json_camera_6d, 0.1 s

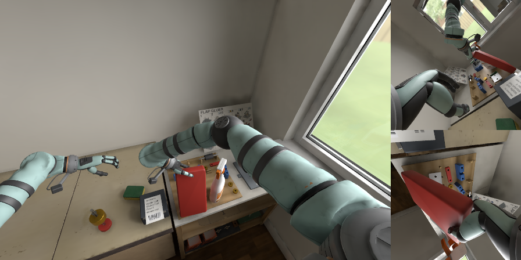R -19 193 626, 85 53 4, -5 -1 100, 0, tips 11 31 103, 16 43 104, 2 42 102. L -347 163 603, 35 58 74, -78 61 -11, 39, tips 13 -13 104, 18 -65 105, 3 -65 105. Base. Head -22 36. Camera 1486, 2 -79 -62
{"right": {"position": [-0.019, 0.193, 0.626], "rotation": [-0.530, 0.848, -0.021, -0.049, -0.005, 0.999], "gripper": 0.000, "thumb": [0.011, 0.031, 0.103], "index": [0.016, 0.043, 0.104], "middle": [0.002, 0.042, 0.102]}, "left": {"position": [-0.347, 0.163, 0.603], "rotation": [0.514, 0.538, -0.667, -0.784, 0.611, -0.111], "gripper": 0.039, "thumb": [0.013, -0.013, 0.104], "index": [0.018, -0.065, 0.105], "middle": [0.003, -0.065, 0.105]}, "base": [0.000, 0.000, 0.000], "head": [-0.383, 0.627]}

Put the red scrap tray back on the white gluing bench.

{"right": {"position": [-0.018, 0.193, 0.616], "rotation": [-0.529, 0.848, -0.015, -0.055, -0.017, 0.998], "gripper": 0.000, "thumb": [0.013, 0.060, 0.087], "index": [0.017, 0.028, 0.097], "middle": [0.004, 0.033, 0.097]}, "left": {"position": [-0.347, 0.163, 0.603], "rotation": [0.515, 0.539, -0.667, -0.784, 0.611, -0.111], "gripper": 0.039, "thumb": [0.012, -0.014, 0.104], "index": [0.018, -0.065, 0.106], "middle": [0.003, -0.066, 0.106]}, "base": [0.000, 0.000, 0.000], "head": [-0.381, 0.628]}
